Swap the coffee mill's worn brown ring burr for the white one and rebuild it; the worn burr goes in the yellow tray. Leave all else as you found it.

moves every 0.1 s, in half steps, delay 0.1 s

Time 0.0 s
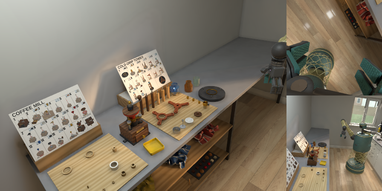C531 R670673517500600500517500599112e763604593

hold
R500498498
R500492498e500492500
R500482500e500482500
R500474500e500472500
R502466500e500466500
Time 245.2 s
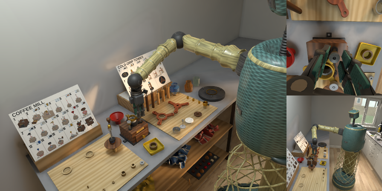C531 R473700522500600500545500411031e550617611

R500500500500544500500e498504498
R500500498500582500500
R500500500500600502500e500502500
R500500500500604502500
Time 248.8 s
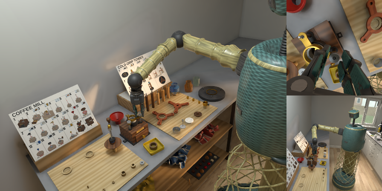C531 R473700522500600500600500505031e550616611

R500500498502398500500
R502500498500398498500e498506498
R500498498500398498500
R500500500500398500500e500504500
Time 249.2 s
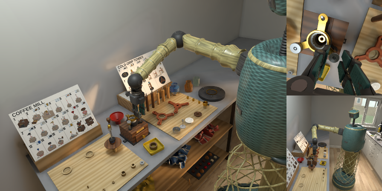C531 R473700522500600500570500572031e550616611

R500498498500398500500
R502500498502400500500e498504498
R500498498502398500500
R500500500500398500500e502502502
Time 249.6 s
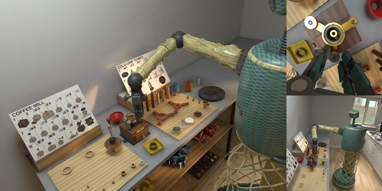C531 R473700522500600500501500600031e550617611

R500498500500398500500
R502500500500398498500e500502500
R500498498502398498500e500508502
R500500498502398500500
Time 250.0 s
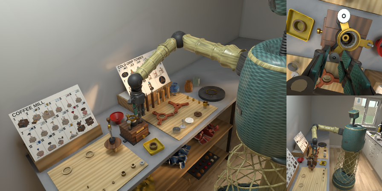C531 R473700522500600500432500573031e550616611

R500500498500398500500
R502500500500398500500e502502502
R500498500500398500500
R500498500500398500500e500506500
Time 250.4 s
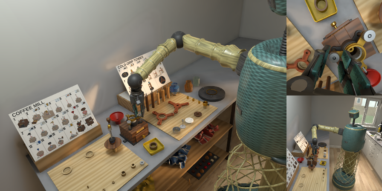C531 R473700522500600500400500505031e550617611

R500498498502398500500
R502500498502398500500e500500500
R502500498500400498500
R500500500500400498500e500502500
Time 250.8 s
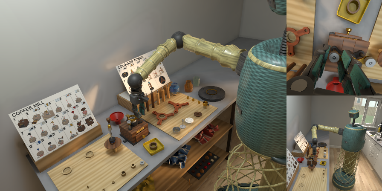C531 R473700522500600500424500435031e550617611

R500498500500398500500e500504500
R502500500500398500500
R502500498500398500500e500502500
R500498498502398500500
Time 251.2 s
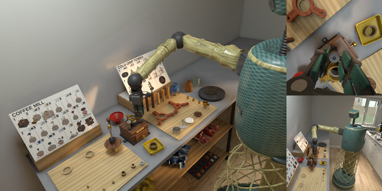C531 R473700522500600500489500401031e550617611

R500498500502416500500e498504498
R500500500500456500500
hold
hold
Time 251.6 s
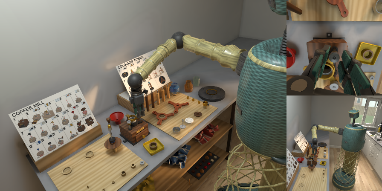C531 R473700522500600500545500411031e550618612

hold
R500498498500500500489
R500498498500508500500
R500500498500544500500
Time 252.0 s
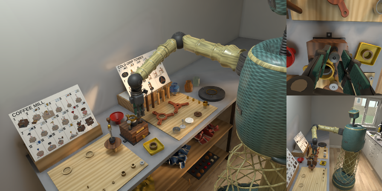C531 R473700522500600500545500411023e550618612

R500500500500582500500e500500500
R500500500500600500500
R500500500500604500500e500502500
R500500498500604500500
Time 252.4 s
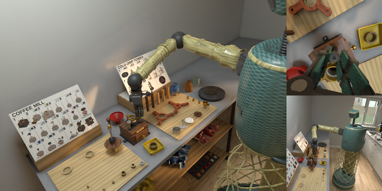C531 R473700522500600500487500401023e550617611

R500500498500604502500e500500500
R500500498500604502500
R500500500500604500500e500500500
R500500500500604500500
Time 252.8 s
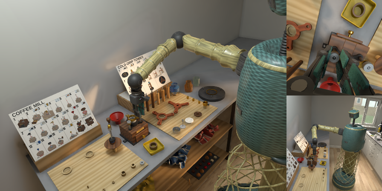C531 R473700522500600500421500439023e550617611

R500500500500604502500e500502500
R500500498500606502500
R500498498500604502500e498502498
R500498498500604500500
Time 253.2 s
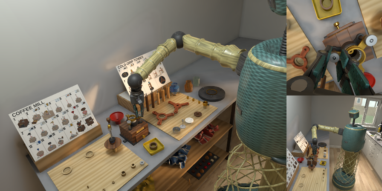C531 R473700522500600500401500512023e550617611

R500498500500604500500e500502500
R500498500500604502500
R500498500500604502500e502500502
R500498500500604502500
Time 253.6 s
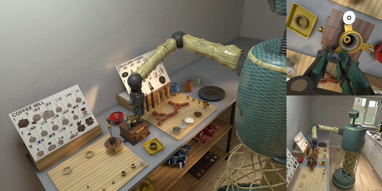C531 R473700522500600500437500578023e550617611

R500498498500604502500e500500500
R500498498500604502500
R500498500500604500500e500498500
R500498500500604500500e500500500
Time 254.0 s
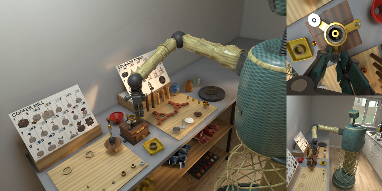C531 R473700522500600500510500600023e550616611

R500498500500604502500
R500498500500604502500e500500500
R500498500500604502500
R500498500500604502500e500502500
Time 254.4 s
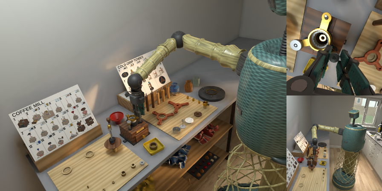C531 R473700522500600500577499564023e550616611

R500498500500604502500
R500498500498604502500e504500504
R500498500498586502500
R500498500500544500500
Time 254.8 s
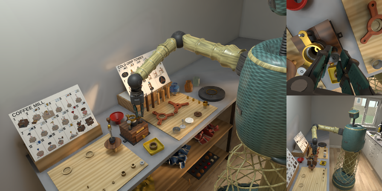C531 R473700522500600500600500493023e550616611

hold
hold
R500498498500488500508
R500498498500470500500e500502500
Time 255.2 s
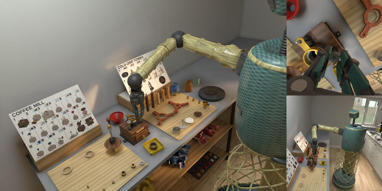C531 R473700522500600500598500483023e550616611

R502498500500440500500
R502500500500414500500e500506500
R500500498500400500500
R500502498502398500500e500504502
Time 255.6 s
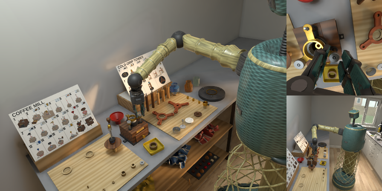C531 R473700522500600500595500531031e550616611

R500498498502398500500
R502498500500398498500e500504500
R500498500500398498500
R500500500500398500500e502502502
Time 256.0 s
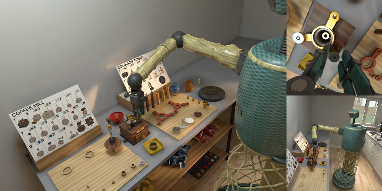C531 R473700522501600500547500588031e550616611

R500498498500398500500
R502500498502400500500e498504498
R500498498502400500500
R502500498500398500500e500504500
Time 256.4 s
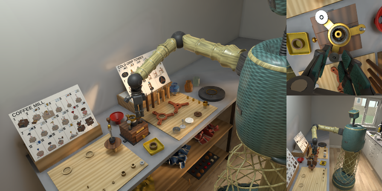C531 R473700522500600500474500596031e550617611

R500498498500398500500
R500500500500398498500e498504498
R500500500500398498500
R502500500500398500500e502504502
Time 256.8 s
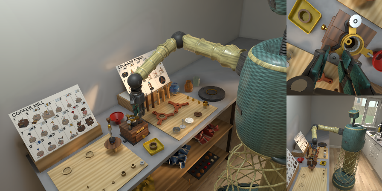C531 R473700522501600500414501552031e550617611

R502498498500398500500
R500498498502400500500e498502498
R500500498502400500500
R500500500500398500500e502504502
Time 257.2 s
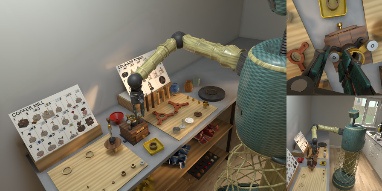C531 R473700522500600500402500479031e550617611

R500498500500398500500
R502500500500400500500e500502500
R502500498500398498500
R500500498500398498500e498504498
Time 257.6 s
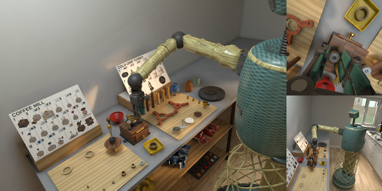C531 R473700522500600500444500417031e550617611

R500498498500400500500
R500498500500428500500e500504500
R500498500500468500500
hold
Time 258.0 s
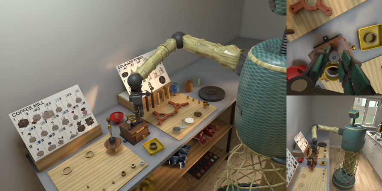C531 R473700522500600500501500400031e550617611

hold
R502500500502502500487
R502500500502508500500
R500500498500544502500
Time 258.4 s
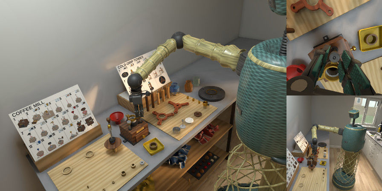C531 R473700522500600500501500400028e550617611

R500500500500582502500e502500502
R500500500500600500500
R500500500500604500494e498502498
R500500500500604502500
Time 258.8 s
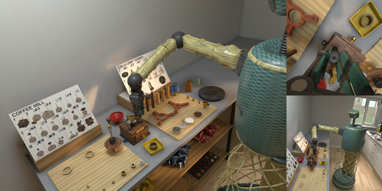C531 R473700522501600500445500417023e550617611

R500500500500604502500e500502500
R500500500500604502500
R500500500500604502500e500502500
R500500500500604502500
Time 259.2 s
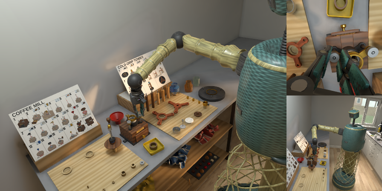C531 R473700522500600500402500479023e550617611

R500500500500604502500e500502500
R500500500500604502500
R500500500500604502500e500502500
R500500500500604502500
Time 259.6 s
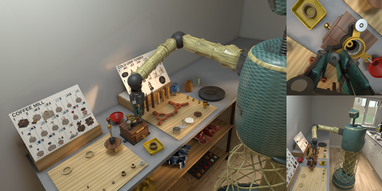C531 R473700522500600500416500554023e550617611

R500500500500602502500e500502500
R500500500500604502500
R500500500500604500500e500498500
R500500500500604500500
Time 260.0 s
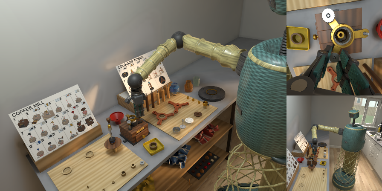C531 R473700522500600500478500597023e550617611

R500500500500604500500e500500500
R500500500500604502500
R500500500500604502500e500502500
R500500500500598502500
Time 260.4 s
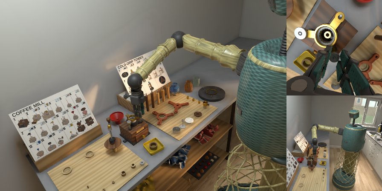C531 R473700522500600500552500585023e550616611

R500500500500586502500e500502500
R500500500500570502500
R500500500498550502500
R500500500500532500500
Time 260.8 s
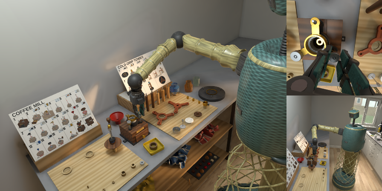C531 R473700522500600500590500543023e550616611

hold
R500500498500504500500
hold
hold
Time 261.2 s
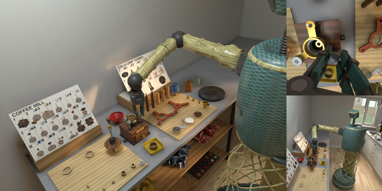C531 R473700522500600500594500533023e550616611

R500500500500500500510
hold
hold
hold
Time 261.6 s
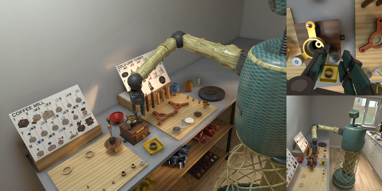C531 R473700522500600500594500533033e550616611

R502492498
R502478498
R501464488500490500500e498490496
R500458464500468500500e482490484
R501462436502450500500e465486470
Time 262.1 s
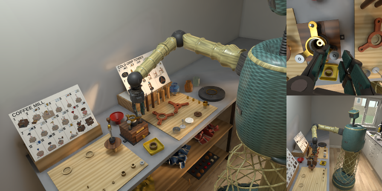C531 R473696522500600500593500536033e550615611

R500478409502442500500e447488453
R501494391500440500500e438492442
R500500385500440500500e433494433
R502500387500440500500e432492425
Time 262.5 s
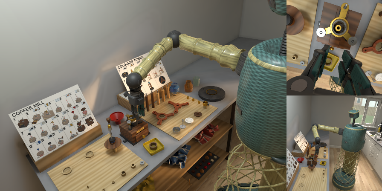C531 R473691504500600500571500570033e540612602

R502500387500440498500e436496426
R502502387500438498500e437502422
R502504385500436500500e439506418
R500514389500434500500e443508416
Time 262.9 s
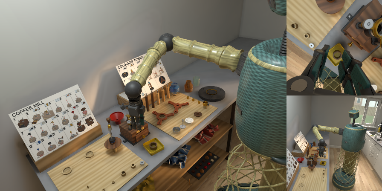C531 R473691480501600501533499594033e525611585

R499534400498428500500e449516419
R501560415498422500500e459532432
R500586442500422500500e468548449
R501600468500430500500e478560466
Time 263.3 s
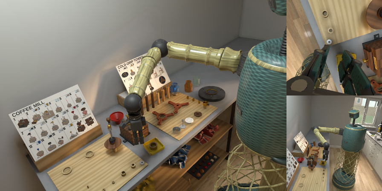C531 R473698458500600501480500598033e514615568

R501598488498440500500e488554481
R502582500498454500500e493542495
R500558504498470502500e498530498
R500534502500482502500e500518500
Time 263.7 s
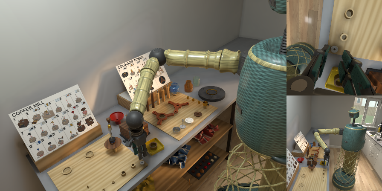C531 R473718453501600500439500579033e510626562

R498512502
hold
hold
hold
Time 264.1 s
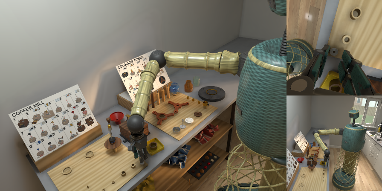C531 R473723454500600501432500574033e510628562

hold
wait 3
R502516500
R502532500
R500542500e500528498
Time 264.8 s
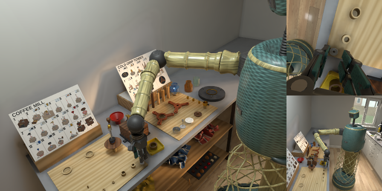C531 R473724454500600501433500574033e510628562

R500540500
R502536500
R500524500
R500512500
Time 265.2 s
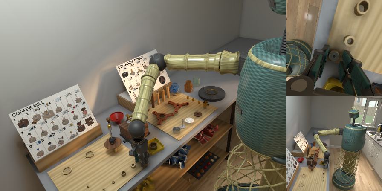C531 R474733454500600501433500574033e510633561

hold
hold
hold
R500500498500500500486
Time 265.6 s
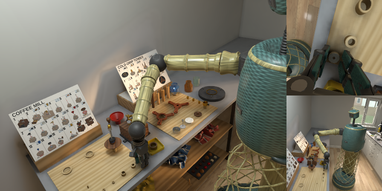C531 R474734454500600501433500574033e510634561

hold
hold
hold
R500490500500498500500
R500472500500494500500
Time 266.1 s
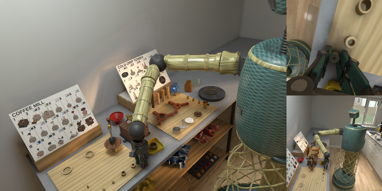C531 R473734454500600500433500574023e510634560

R500444500500478500500e503470510
R502418500500454500500e504460516
R502398500500436498500e508446517
R500388502500428498500e507440511
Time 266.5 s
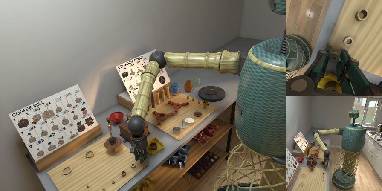C531 R474723454499600500421500561023e511628563

R497388512502422498500e512442519
R491396529502414500500e519448530
R484418554502412498500e527460543
R478442575502412498500e534478559
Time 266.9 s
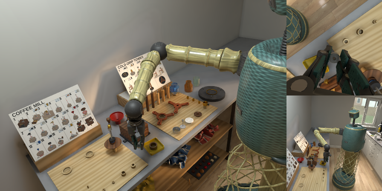C531 R473700457499600500400499507023e514616568

R472466594500416498500e541490568
R469484604500420500500e546500572
R467494610500422500500e548508571
R468500612502424500500e547508565
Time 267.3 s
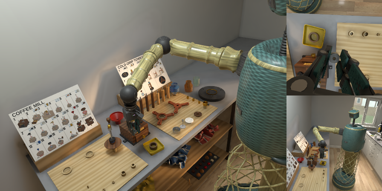C531 R467692476500600499415500447023e522613581

R468500612502424500500e544510558
R468498612502424500500e544510554
R467498610502426500500e543506550
R467500610500424500500e543506546
